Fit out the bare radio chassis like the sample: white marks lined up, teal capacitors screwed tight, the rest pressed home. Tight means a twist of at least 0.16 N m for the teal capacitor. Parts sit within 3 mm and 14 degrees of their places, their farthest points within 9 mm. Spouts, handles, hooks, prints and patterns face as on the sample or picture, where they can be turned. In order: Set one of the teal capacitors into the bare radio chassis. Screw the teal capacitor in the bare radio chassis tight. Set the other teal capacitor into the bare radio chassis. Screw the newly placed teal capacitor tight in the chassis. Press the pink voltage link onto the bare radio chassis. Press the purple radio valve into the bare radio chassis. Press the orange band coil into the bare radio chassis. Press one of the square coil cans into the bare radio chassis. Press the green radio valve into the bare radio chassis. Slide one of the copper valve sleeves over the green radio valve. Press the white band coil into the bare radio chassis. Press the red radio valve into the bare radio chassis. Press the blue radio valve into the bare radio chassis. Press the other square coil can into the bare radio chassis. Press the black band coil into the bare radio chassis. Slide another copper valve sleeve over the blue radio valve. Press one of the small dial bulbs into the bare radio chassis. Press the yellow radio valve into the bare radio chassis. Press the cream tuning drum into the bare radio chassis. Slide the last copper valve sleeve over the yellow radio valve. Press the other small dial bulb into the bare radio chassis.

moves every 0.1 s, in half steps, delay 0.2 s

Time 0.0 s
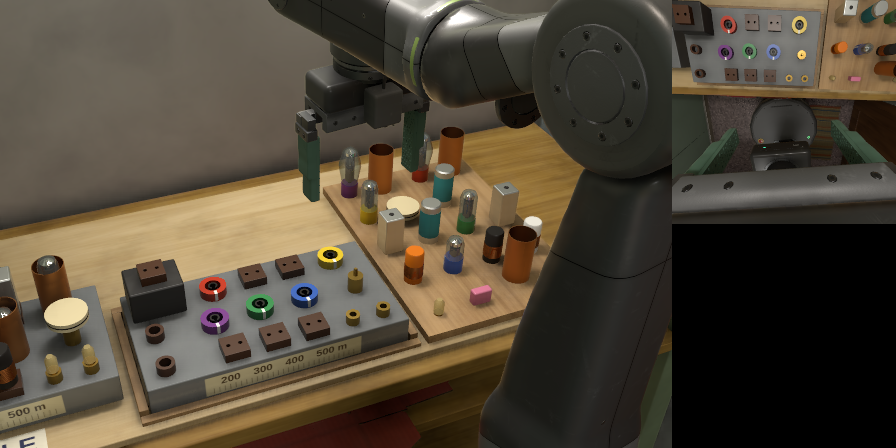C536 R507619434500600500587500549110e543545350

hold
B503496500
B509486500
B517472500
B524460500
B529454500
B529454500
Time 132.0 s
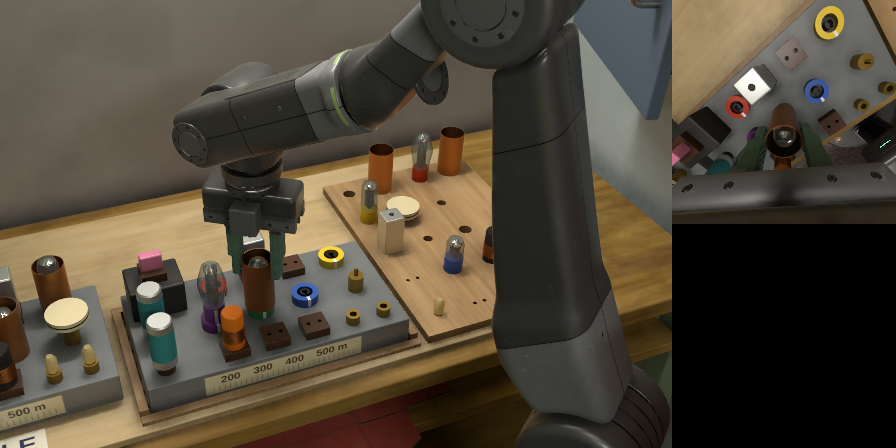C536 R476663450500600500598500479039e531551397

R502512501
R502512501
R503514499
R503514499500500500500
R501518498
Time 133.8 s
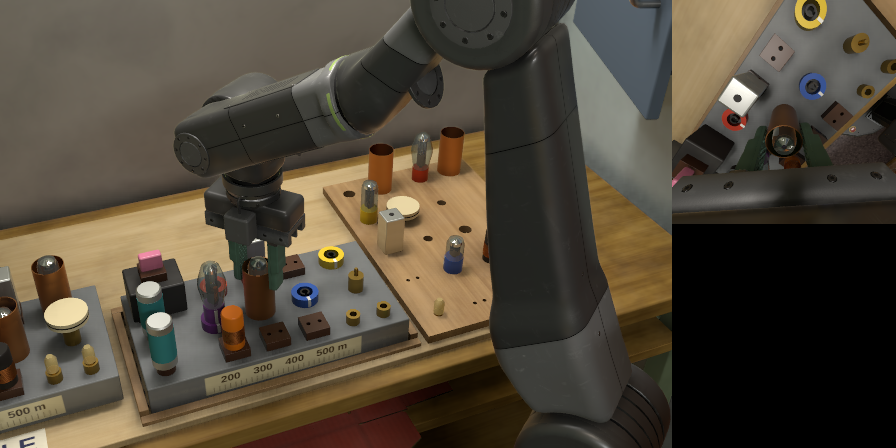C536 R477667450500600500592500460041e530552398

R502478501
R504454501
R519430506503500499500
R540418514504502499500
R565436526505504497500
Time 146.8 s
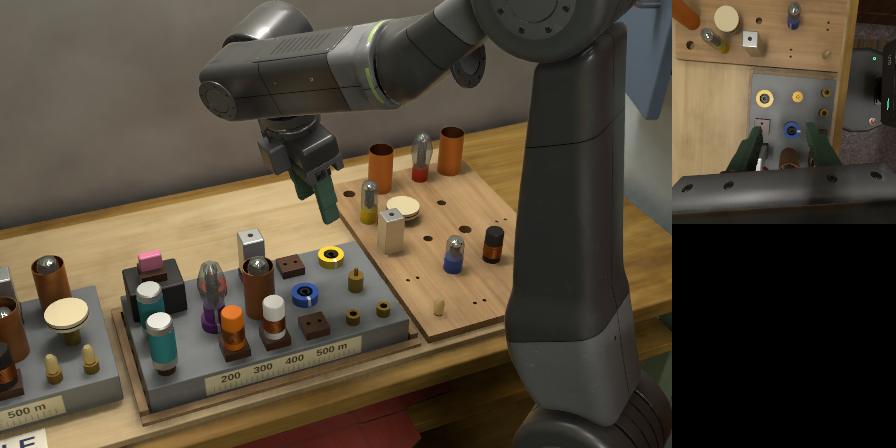C536 R497647464520597512550500414051e540549394

R548514590500534508500
R548516588500534508500
R548516588499534510500
R546516589499536510500
R548514590500536508500
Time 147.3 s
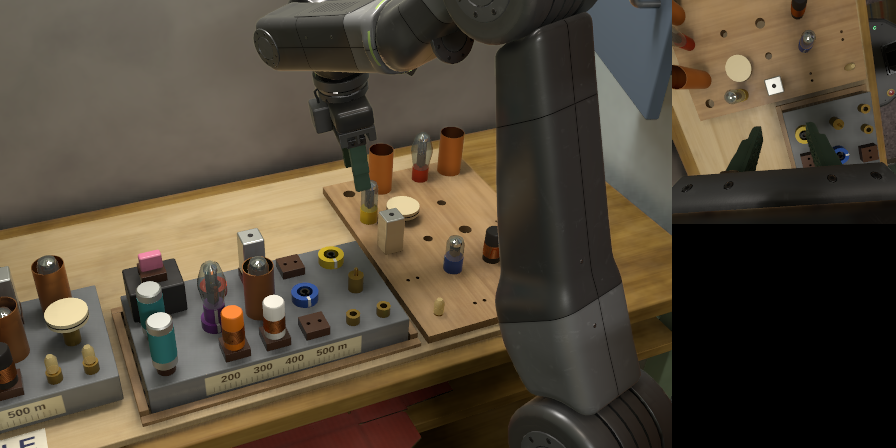C536 R509652489515599503519500402051e537553410

R548516590501534509500
R548516590501532509500
R548514590502532507500
R548514590502530507500
R548516590504528508500
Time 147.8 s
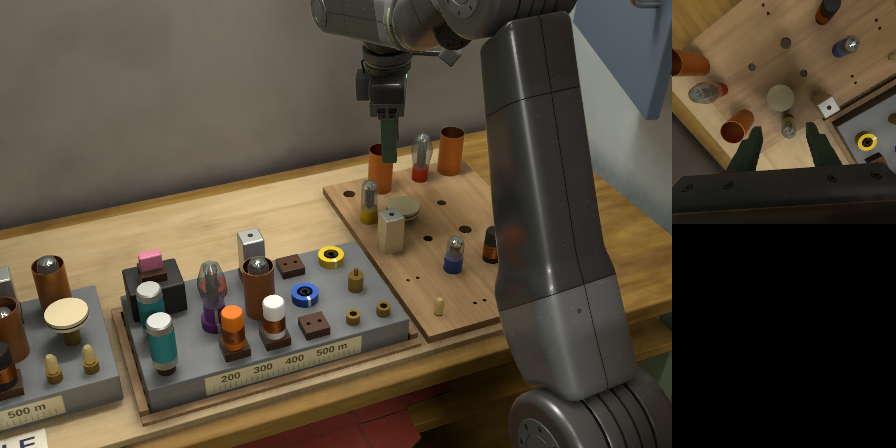C536 R522656514507600499487499401051e538561429

R548516590504526508500
R541512578503520505500
R534510561503514503500
R520506538501510503500
R508502515
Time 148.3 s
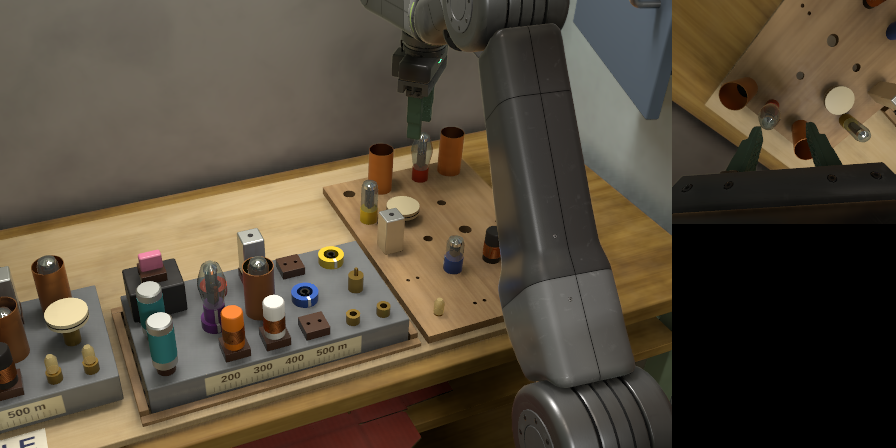C536 R534660537501600499465500406051e541573448

R501498503
hold
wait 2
R497498497
R495498494
hold
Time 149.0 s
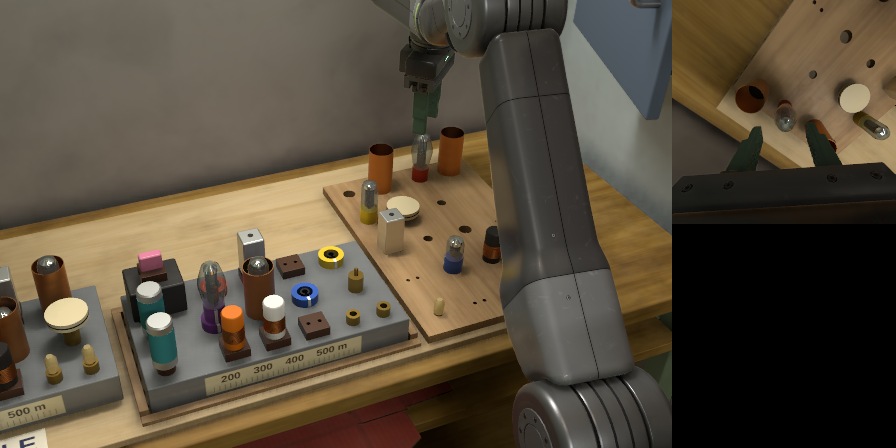C536 R536661541500600500462499408051e542577452

hold
hold
R499498497502466501500
R499498497502434501500
R501496498500422500500
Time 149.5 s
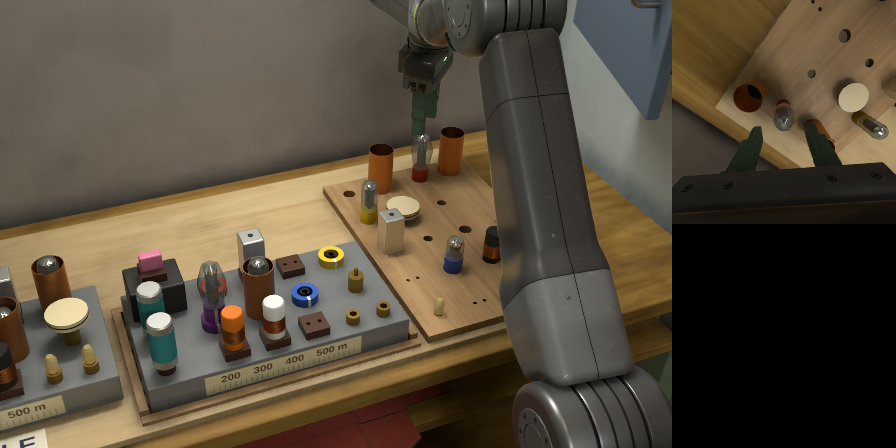C536 R535661540500600500464500407051e542576452

R501496498500422500500
R501498498500422500500
R499498497500422500500
R499500497500422500500
R499500497500422500500
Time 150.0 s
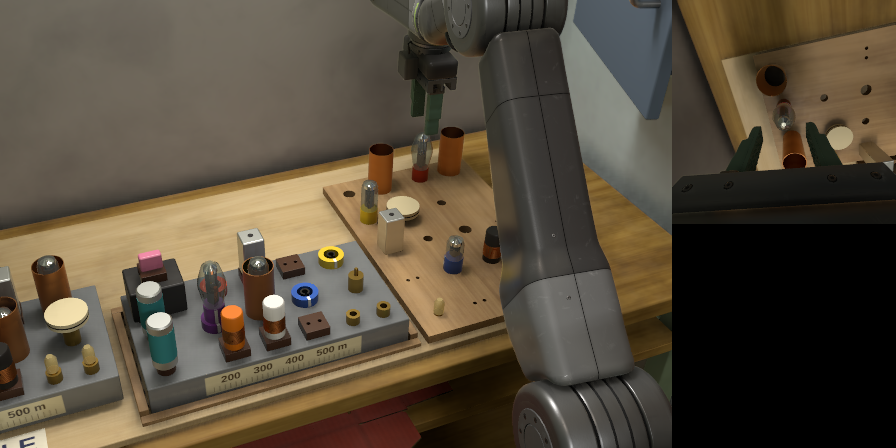C536 R535661540500600500535500406051e542576451

R501498498500420500500
R501498498502420501500
R501498498502422501500
R501498498501422498500
R501498498501422498500
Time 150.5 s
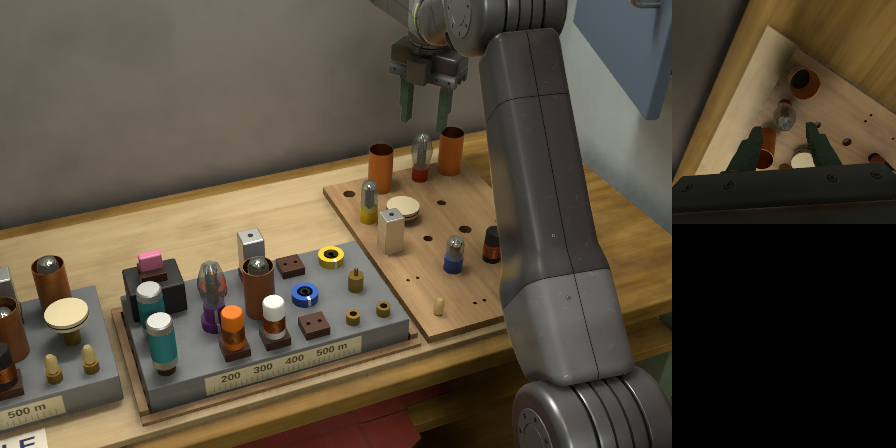C536 R535661540499600500589501455051e542576452

R499498497500422500500
R499498496500422500500
R501498498500422500500
R501498498500422500500
R501498498500420500500
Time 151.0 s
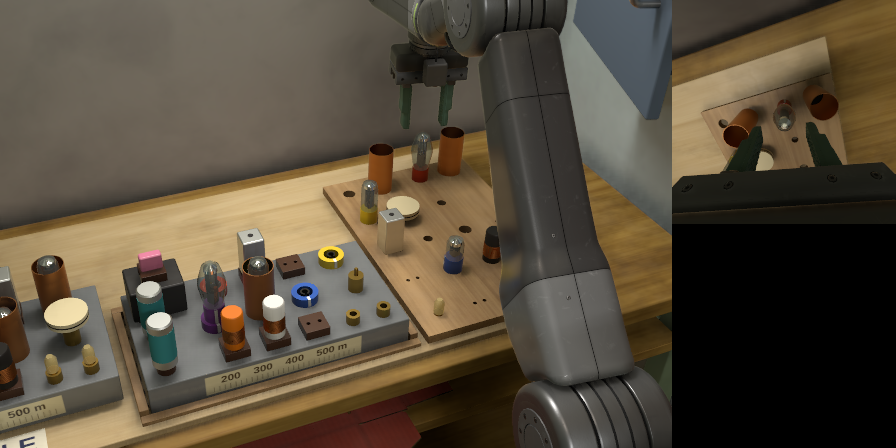C536 R535661540500600500597500526051e542576451

R499498497500420500500
R499498497500422500500
R499498497500422500500
R501498498500422500500
R501498498502422501500
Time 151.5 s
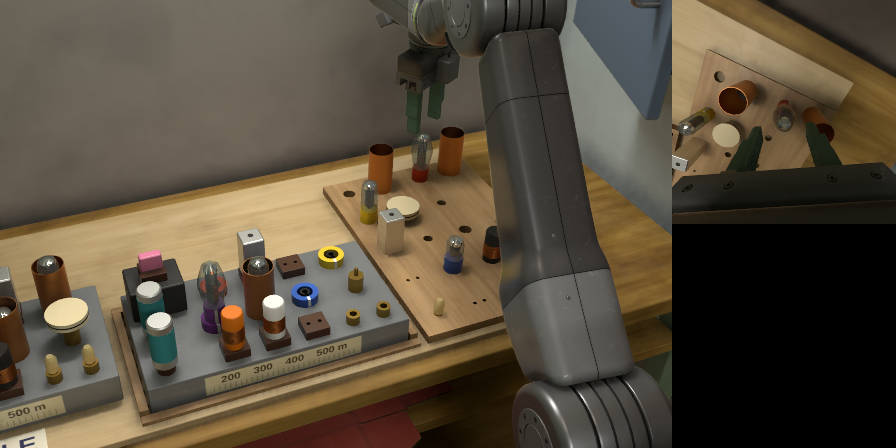C536 R535661540500600500560500580051e542576452

R501498498502422501500
R499498496500422500500
R499498497500422500500
R499498497500420500500
R501498498500420500500
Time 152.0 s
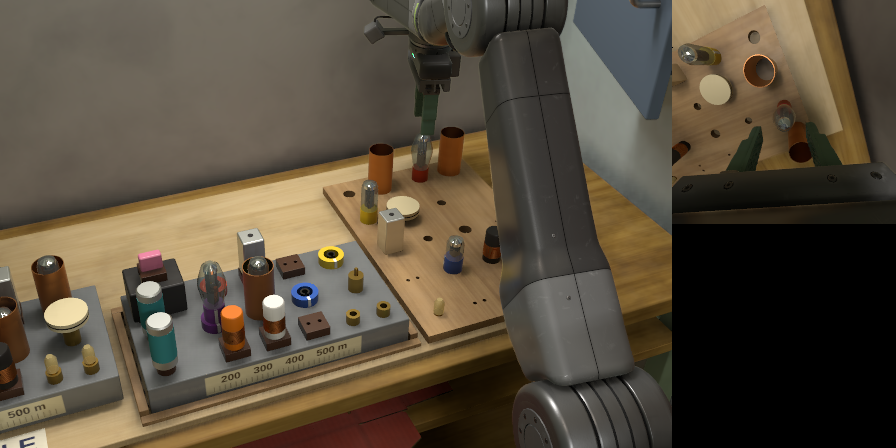C536 R535661540500600500484500599051e542576451

R501498498500422500500
R501498498502422501500
R501498498502422501500
R501498498500426500500
R499498497501454498500
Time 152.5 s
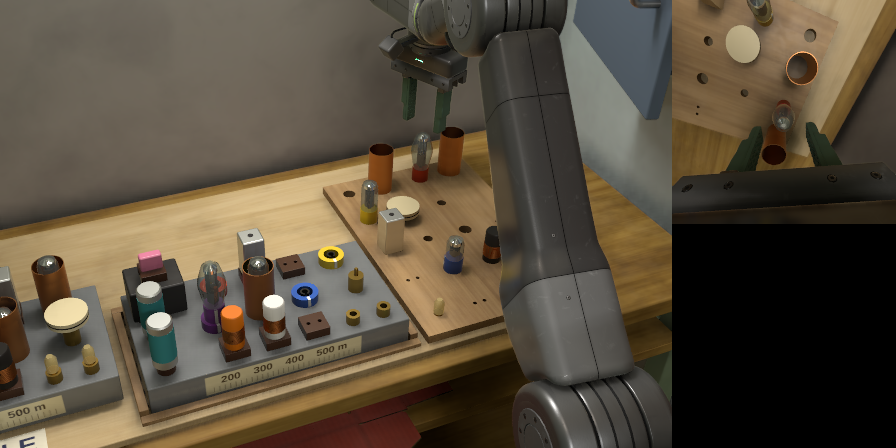C536 R535661540499600500422500562051e542576451

R499500497
R499498497500498500500
R501498498
hold
hold
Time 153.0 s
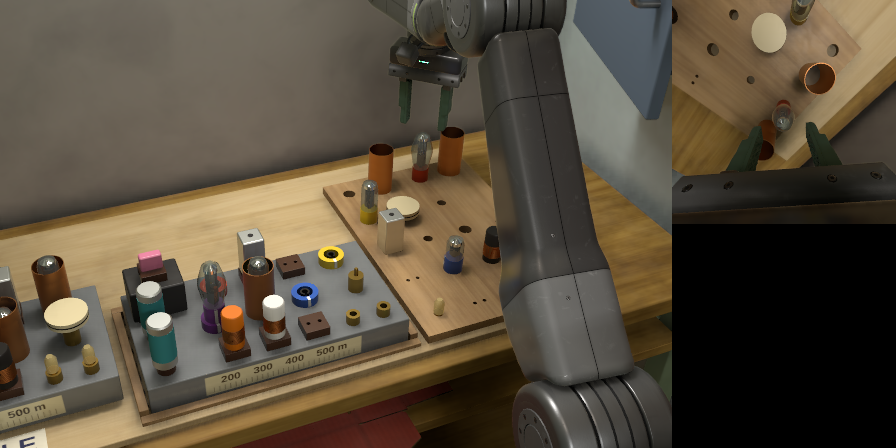C536 R535661540500600500408500538051e542576452

hold
R501520498
R501540498
R501552498
R501550498
R501546498
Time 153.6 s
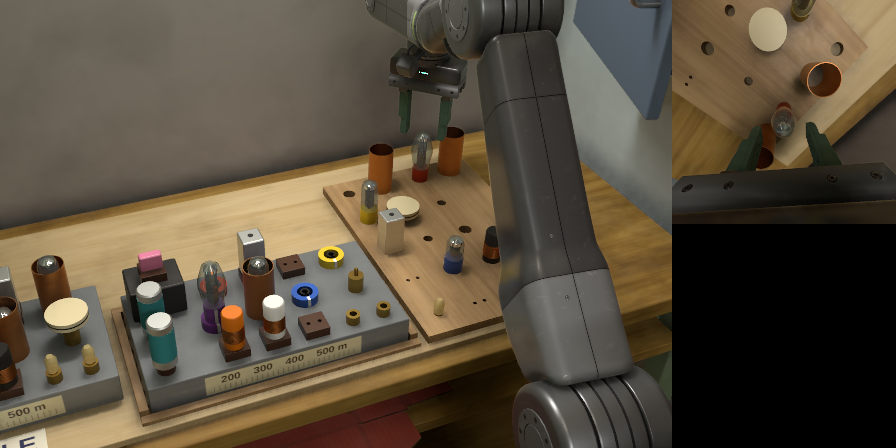C536 R535665540500600500408500538051e542577453

R499538497502500501460
R499524497502500501460
R499508497500500500460
R501500498500500500460
R501498498500500500490
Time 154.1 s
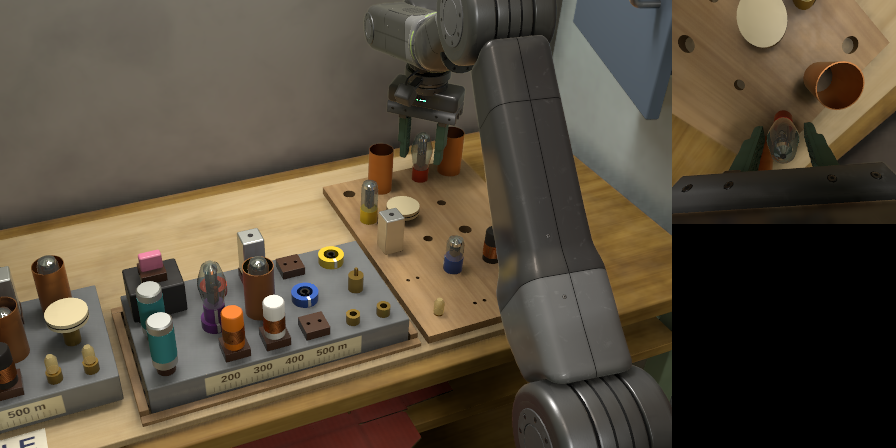C536 R535677541500600500408500538047e541580455

R501498498500500500490
R501498498500500500490
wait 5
R499482497
R499464497500502500500
R499436496500514500500
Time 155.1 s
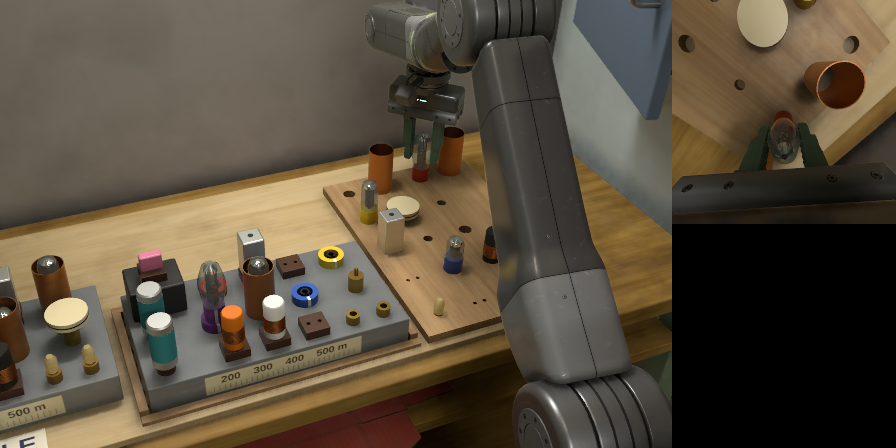C536 R535677541500600500408500538033e541581456

R498418493500526500500
R485406481500538500500
R470406468500548500500
R455418449500554500500
R443436434500558500500
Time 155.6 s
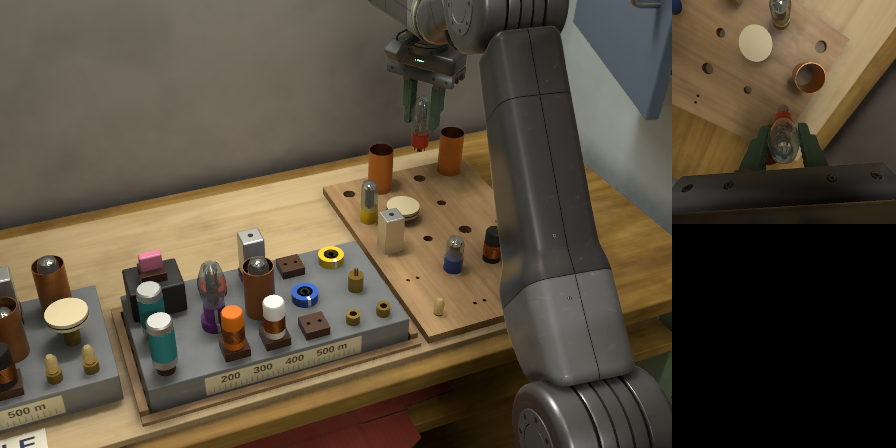C536 R533657538500600500419500558033e542575450

R434456423500562500500
R429470419498566499500
R427478419498570499500
R427482419500572500500
R427484417499572502500
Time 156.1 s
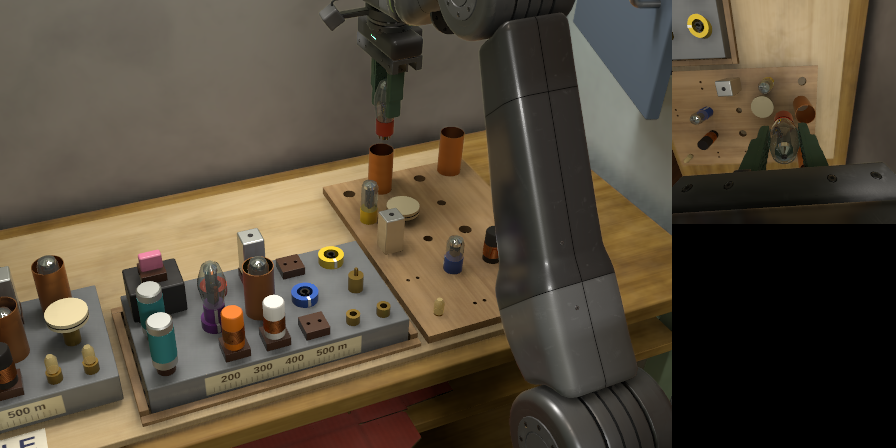C536 R516644520500600500463500593033e538563434

R427484417499572502500
R427484419500574500500
R427484419500576500500
R429486417499576502500
R429484417499574502500
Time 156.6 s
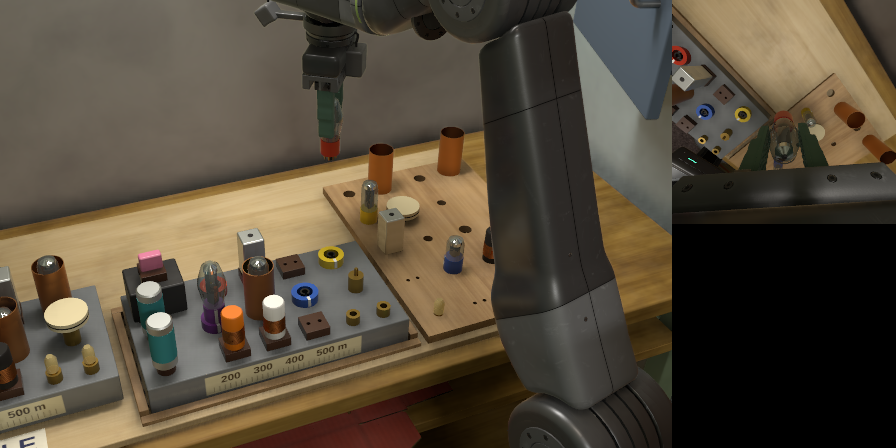C536 R496640498501600501530499595033e535557418

R429484417497572501500
R427486419499570502500
R427494419499568502500
R429502419499566502500
R434520423499562502500
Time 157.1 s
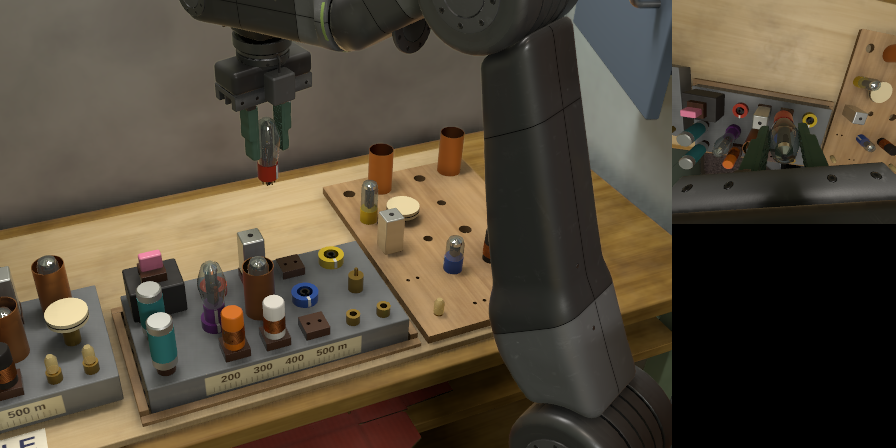C536 R476636476500600501583500556033e532553406

R440544431500560500500
R457572449498556499500
R475588471499548502500
R493586489499536502500
R501570496499524502500
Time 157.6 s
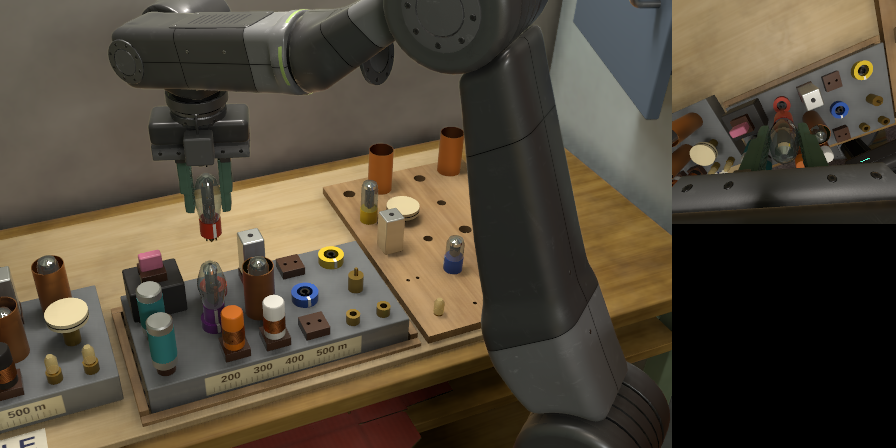C536 R461648459501600500600499504033e525554401

R503542499500512500500
R503518499500504500500
hold
hold
hold
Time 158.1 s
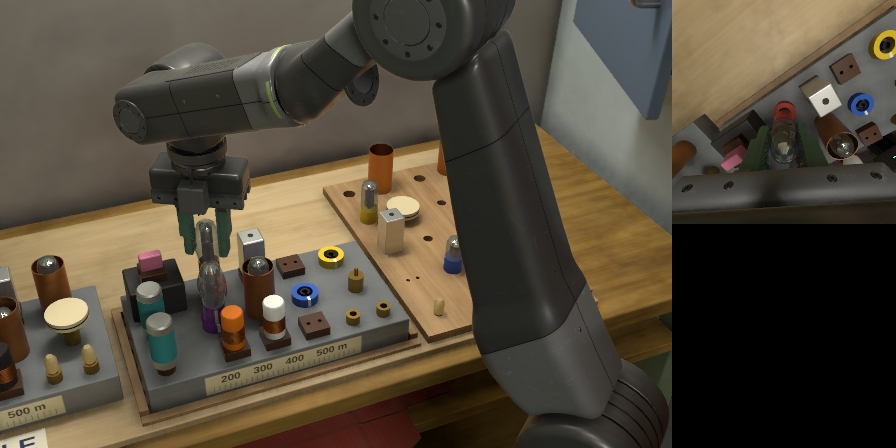C536 R460662458500600500599500488033e520557404

hold
hold
R506498502
hold
hold
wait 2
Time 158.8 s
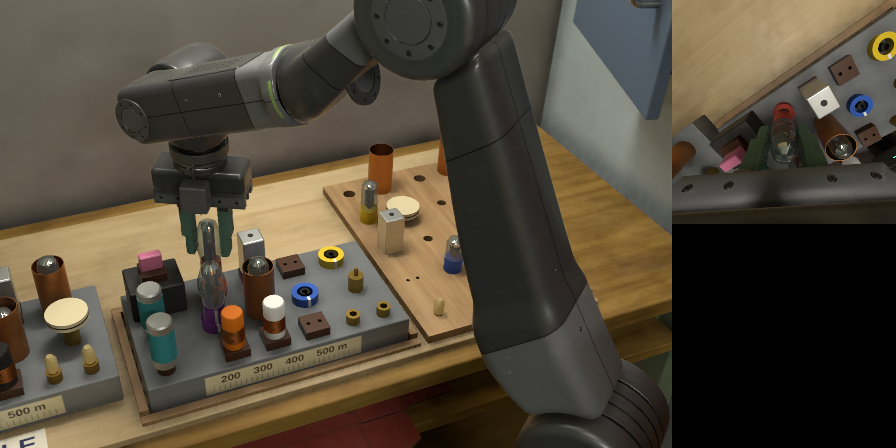C536 R460662458500600500599500488033e520557404

R503502499500502500500
R503504499
R503508499
R503510499
R503510499
R503510499
R503510499
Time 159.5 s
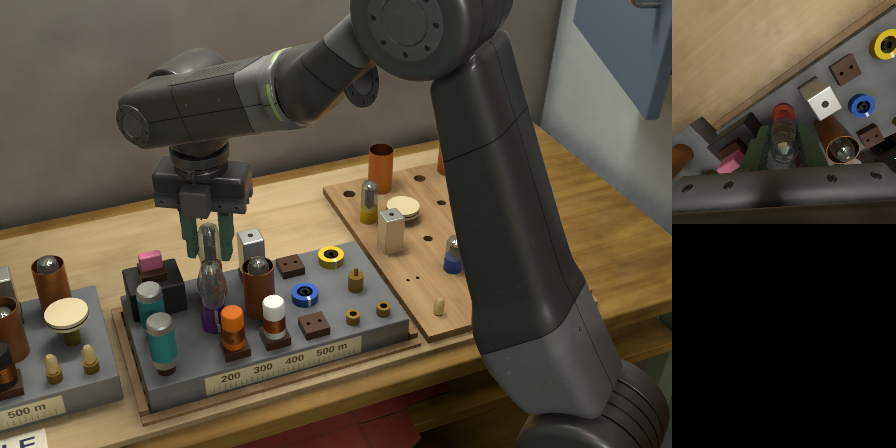C536 R461664458500600500599500488033e519558404

R503510499
R502508501
R502510501
R503516499
R503520499
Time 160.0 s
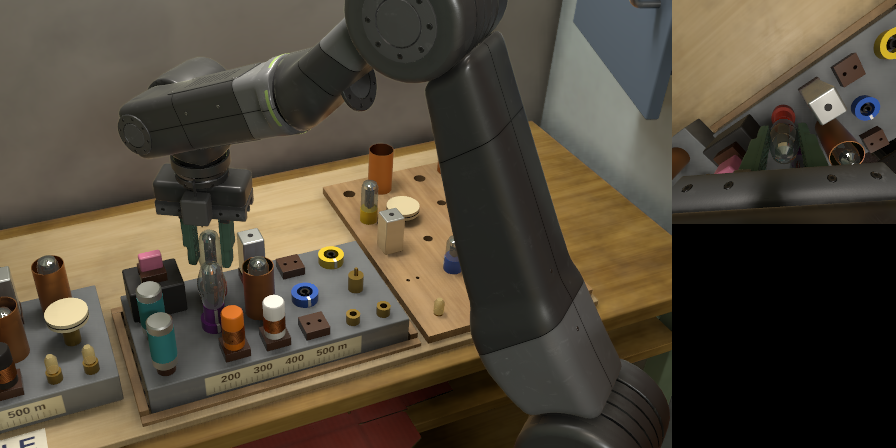C536 R461666458500600500599500488033e518558405

R503524499
R503528499
R503532499
R503538499
R499500502500500500500
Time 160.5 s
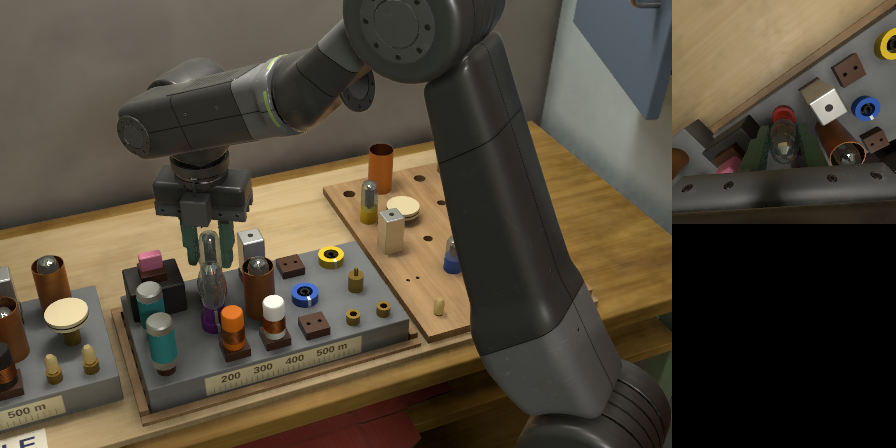C536 R461666458501600500599499488033e517558405

R502500501
hold
hold
hold
hold
R502500501499500502511
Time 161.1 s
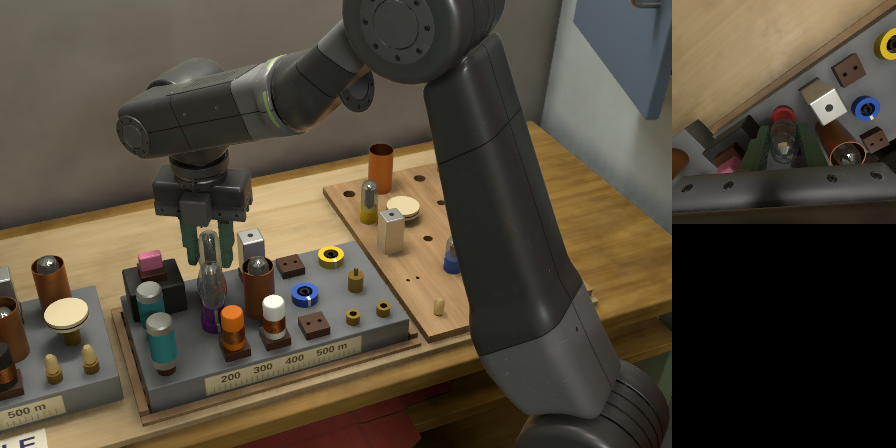C536 R460666458501600500599499488033e518558405

R503502499
hold
R503500499
hold
R503484499
R503464499
R504436499502504501500
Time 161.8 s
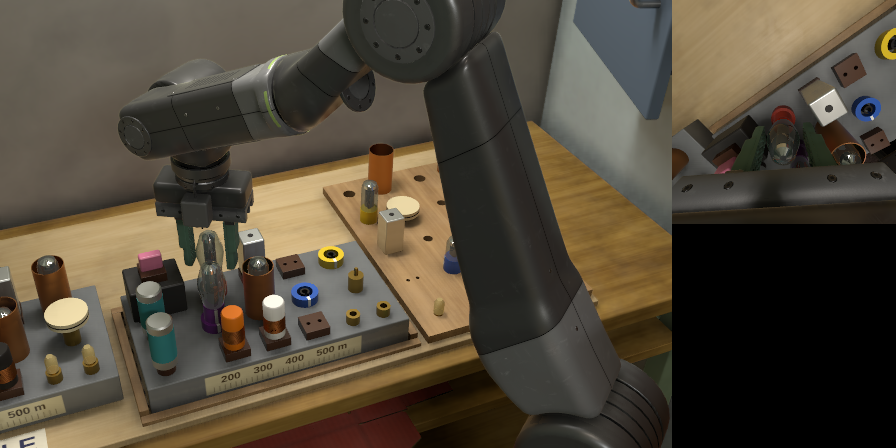C536 R461667458500600500599500488044e518558405

R508414500502508501500
R533426508500516500500
R570466517500530500500
R595500525500542500500
R602516527500548500500
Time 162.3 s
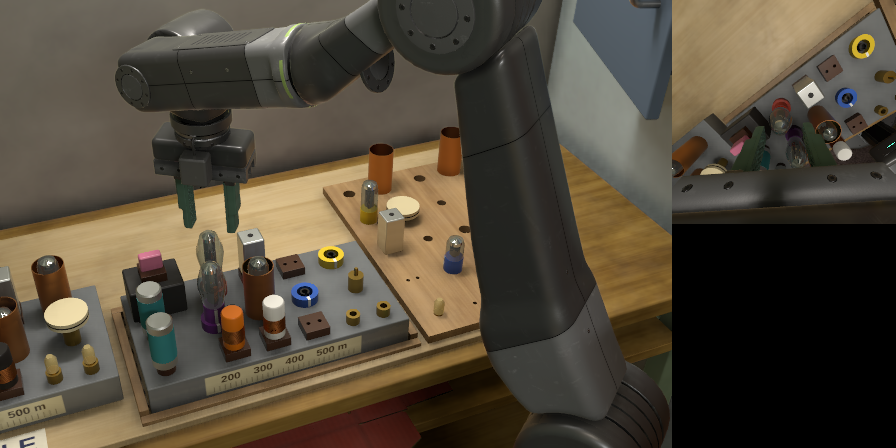C536 R463651459500600500598500481044e525554401

R602524527500552500500
R602526527500554500500
R602526527500556500500
R602524527500558500500
R602524527500560500500
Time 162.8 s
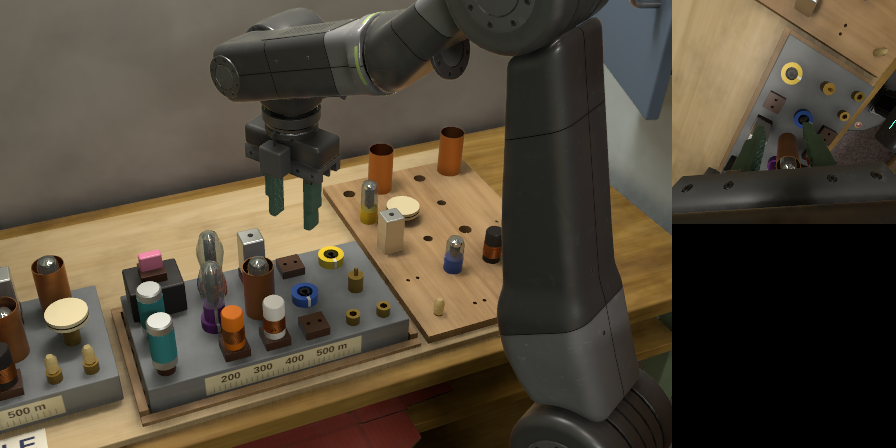C536 R490655466500600500580500440044e537551401

R602524527501558498500
R601526527501556498500
R601526527501554498500
R601524527500550500500
R599524526500544500500
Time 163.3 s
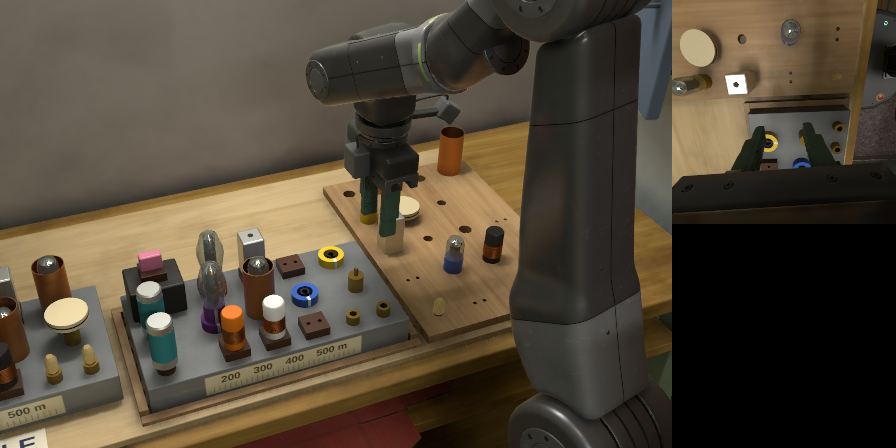C536 R517662474499600500537500407044e545550404

R585522522501534498500
R566516516501524498500
R541510510501514498500
hold
R502500501
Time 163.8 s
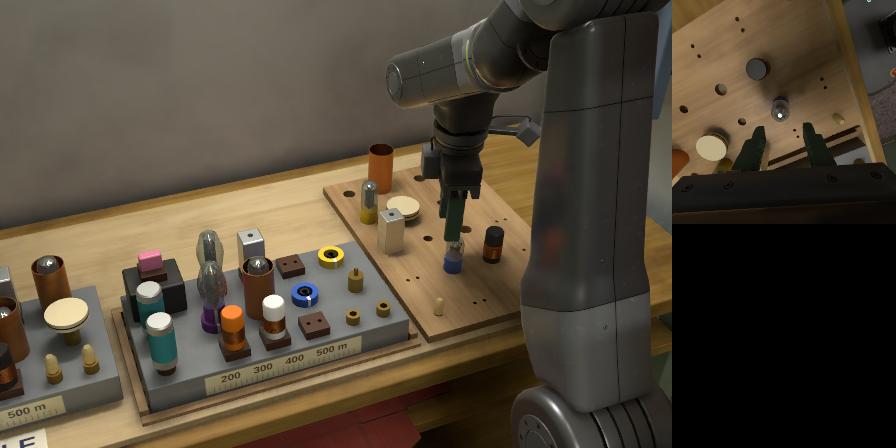C536 R541668480499600500501500400044e550551409

hold
R501498498
hold
hold
R499500497
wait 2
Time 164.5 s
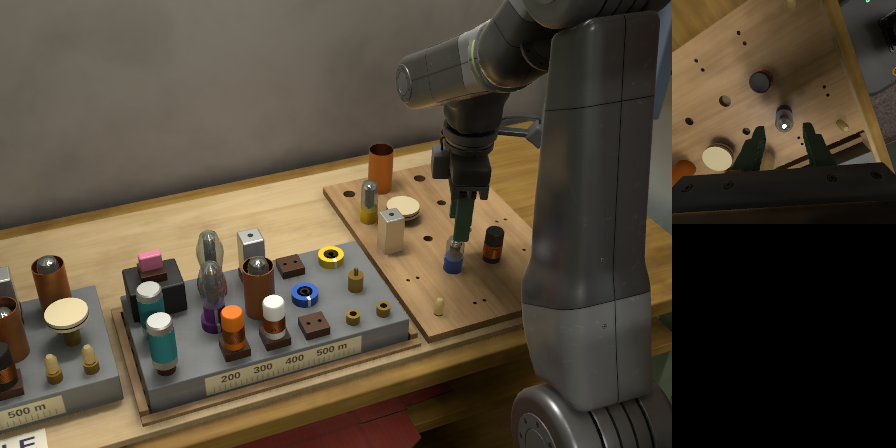C536 R543668481500600500499500400044e551551410

R499502497
R499522497500502500500
R500544500
R500552500
R501548498502500501460
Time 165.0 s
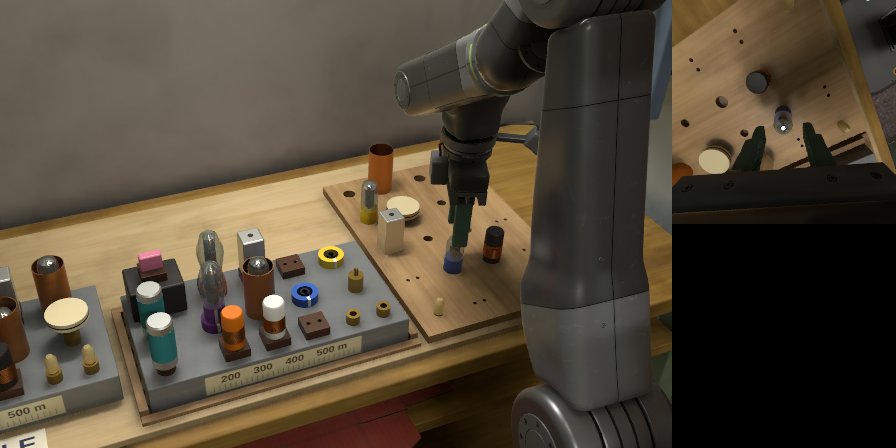C536 R543672481500600500498500400044e550551411

R501528498502500501460
R500510500500500500460
hold
hold
R501498498500500500475
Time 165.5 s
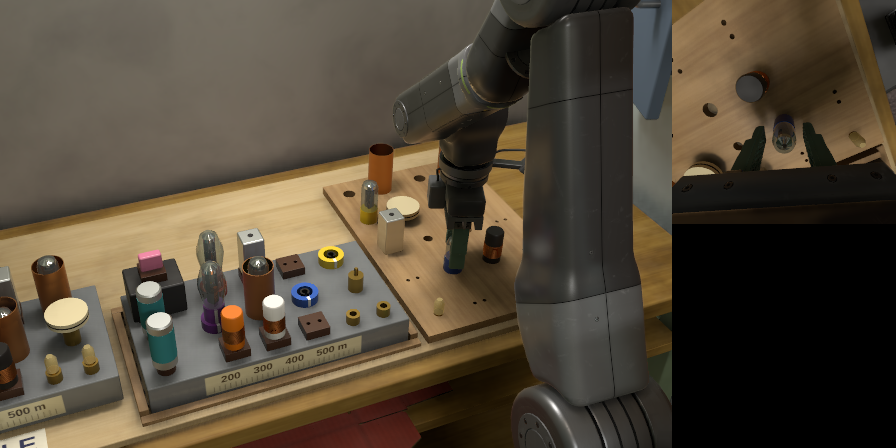C536 R543680481500600500498500400035e548554418

hold
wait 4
R499484497
R499466497502498501500
R490442493502480501500
R479428487500460500500
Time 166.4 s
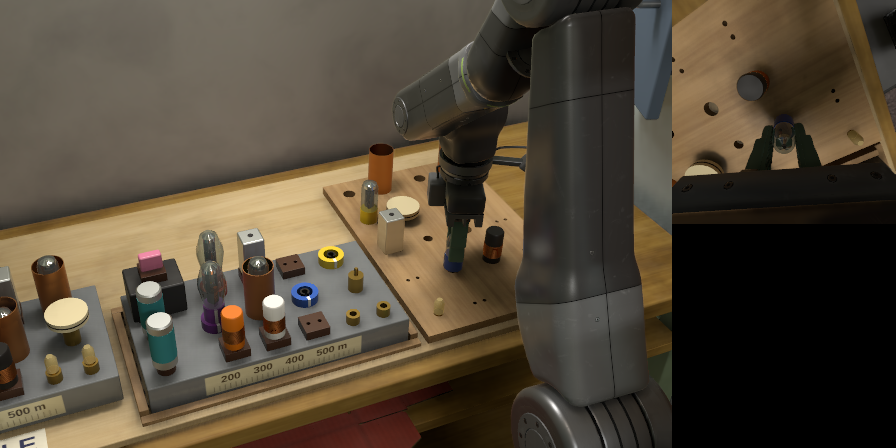C536 R543678481500600500498500400024e548554417

R458428479500442500500
R440440469500430500500
R431454464500426500500
R430466464498426499500
R431476466498426499500
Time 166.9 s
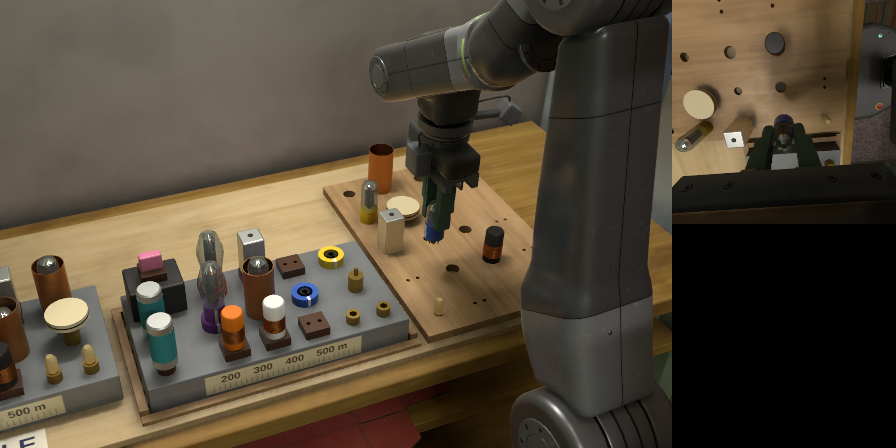C536 R534663477500600501538501407024e550549404

R431482466499424502500
R431486464499424502500
R431488464500424500500
R428490463500426500500
R426496462499426502500
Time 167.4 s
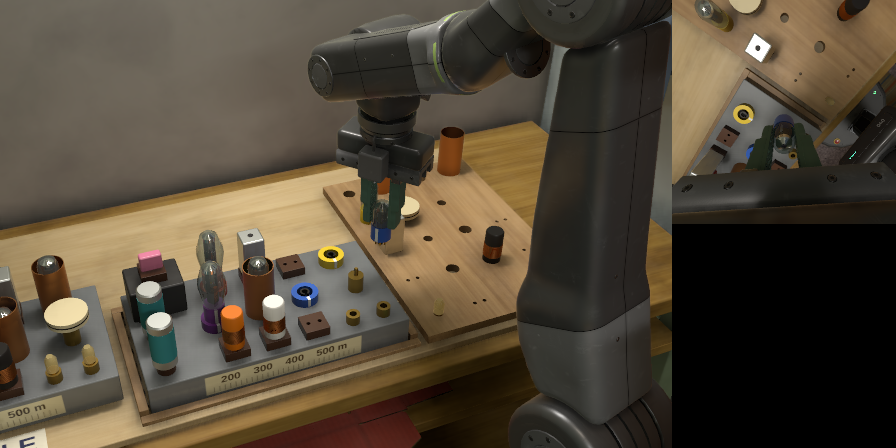C536 R513656466500600500592500461024e548548396

R422508461499426502500
R422522461500428500500
R442540472500444500500
R469550484499464502500
R491538495499482502500
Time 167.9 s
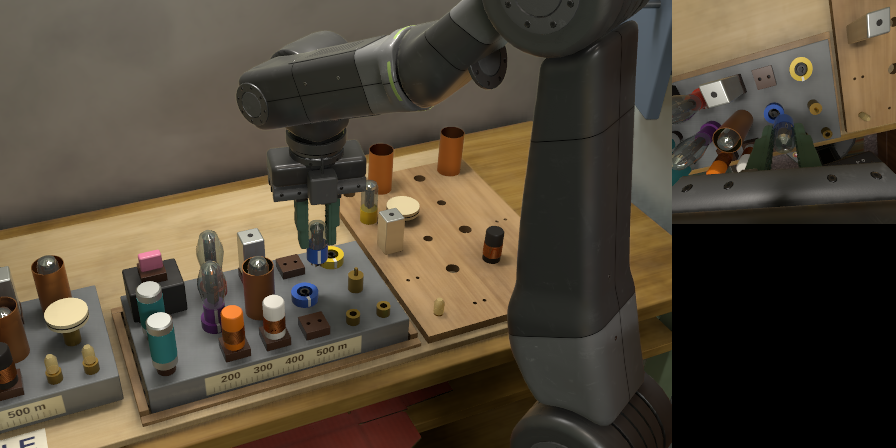C536 R493658456500600501596499528024e542549395

R501518498
hold
hold
hold
hold
hold
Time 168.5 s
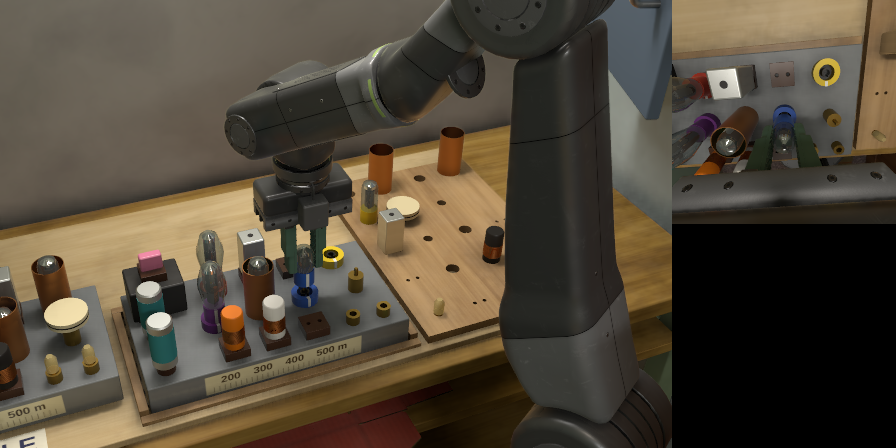C536 R491665455500600500592500539024e537550398

R502500501
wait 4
R503502499500502500500
R503504499
R503508499
R501510498
R501510498
R503510499
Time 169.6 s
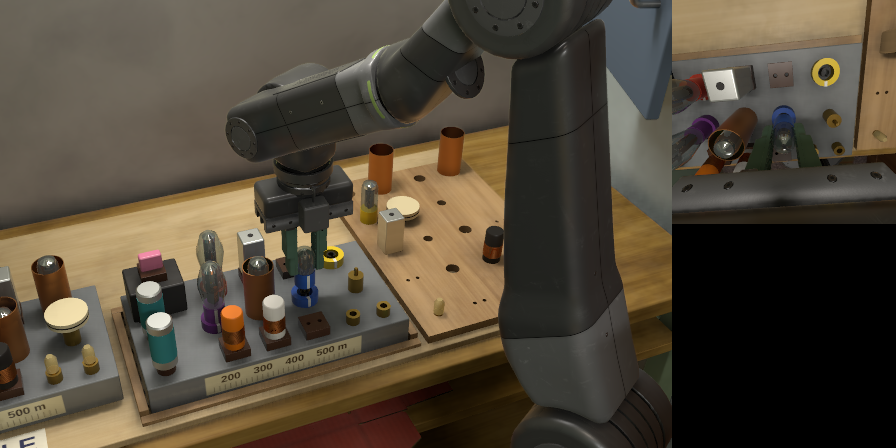C536 R491666455500600500593500538024e536550399

R502510501
R502512501
R501510498
R501510498
R501516498
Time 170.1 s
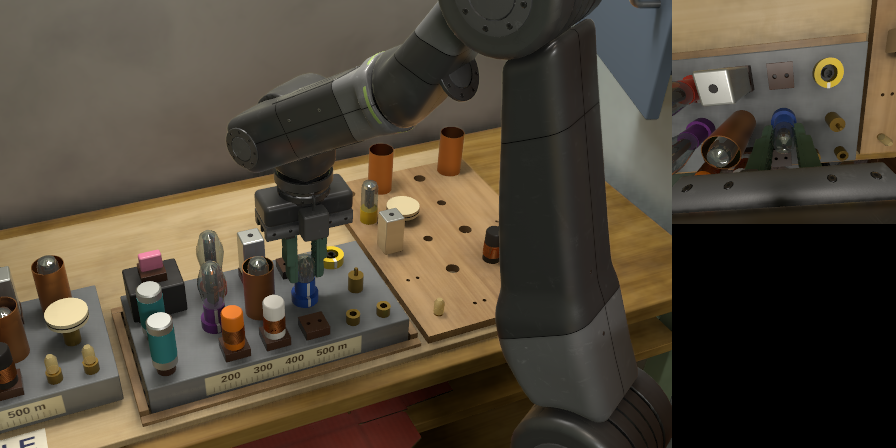C536 R491669455500600500593500538024e535551400

R503520499
R503524499
R503528499
R503534499
R499500502
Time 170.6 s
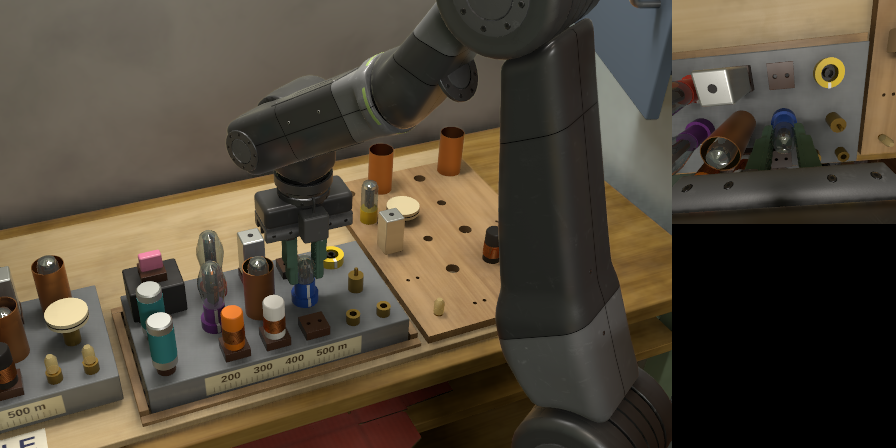C536 R491670455500600500593500538024e534551400

R500500500
hold
hold
hold
hold
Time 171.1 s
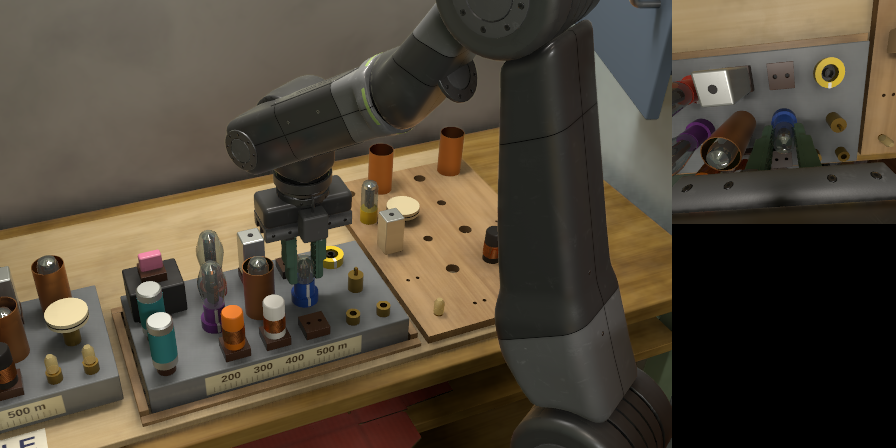C536 R491670456500600500593500538024e535551400

R503508499
R503516499
R503522499
R503526499
R503530499
R503532499
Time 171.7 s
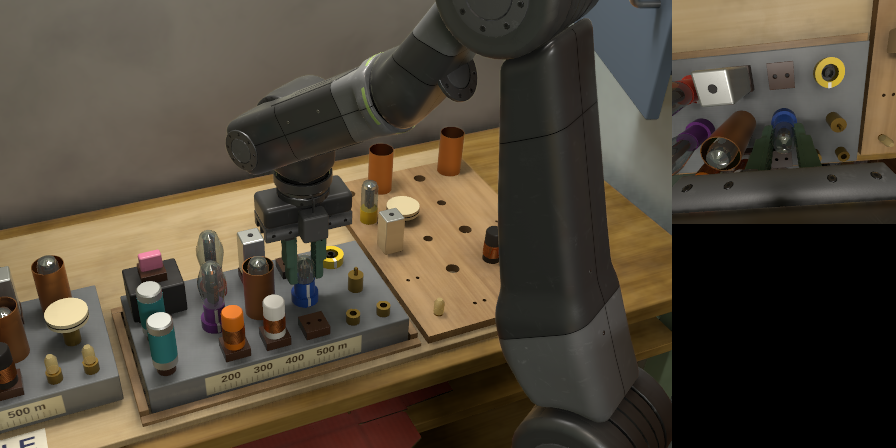C536 R491670456500600500593500538024e534551400

R503534499
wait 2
R503520499
R503508499500500500511
R503504499
hold
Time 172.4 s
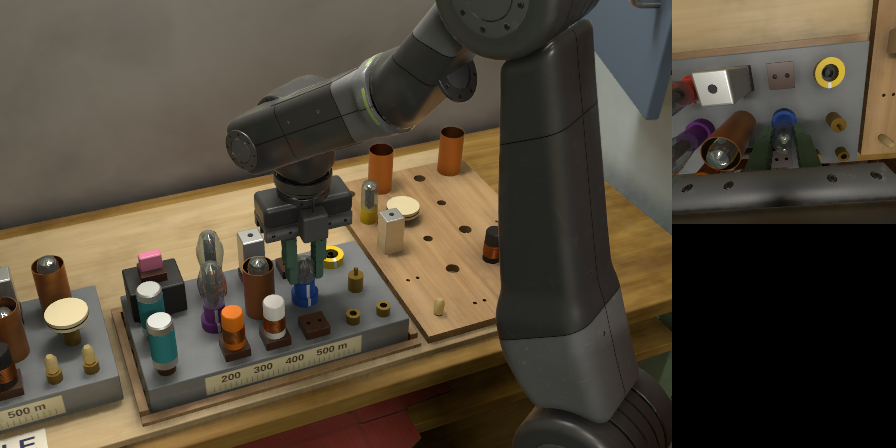C536 R491670456500600500593500538024e534551400

hold
hold
hold
R501496498
R501478498
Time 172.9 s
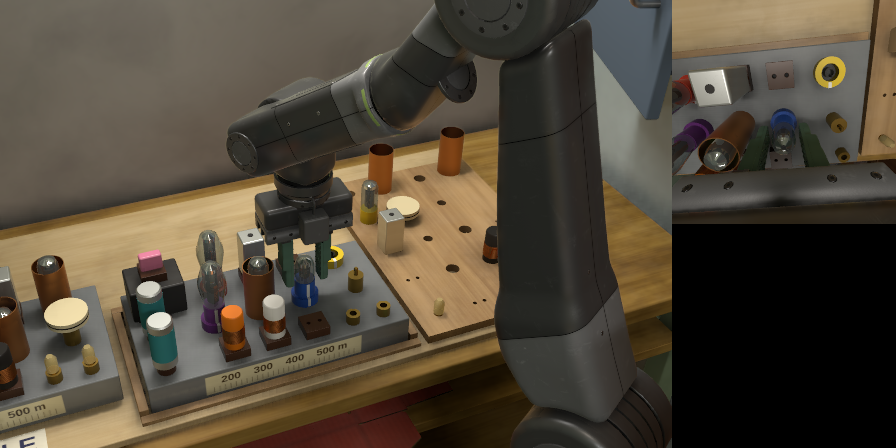C536 R491670455500600500593500538035e534551400

R502454501
R506428506
R515416513
R532432537
R550460561500500500511
